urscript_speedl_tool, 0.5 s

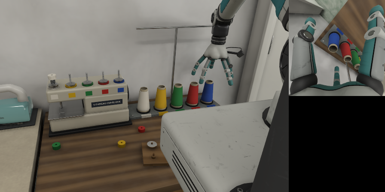R 317 372 986, 0 100 0, -99 0 -13, 158, tips 0 -89 147, 104 -34 136, 52 72 147, -52 72 147, -105 -34 135. Base. Camera 524, 1 44 90, 100 -2 0

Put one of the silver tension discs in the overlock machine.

speedl(in_tool([0.043, 0.046, -0.014, 0.00, 0.00, 0.00]), a=5)
rq_move(26)
set_thumb([0.000, 0.031, 0.000])
set_index([0.008, -0.003, -0.007])
set_middle([-0.013, -0.019, 0.000])
set_ring([0.014, -0.019, 0.000])
set_little([-0.009, -0.003, -0.009])
set_base([0.000, 0.000, 0.000])
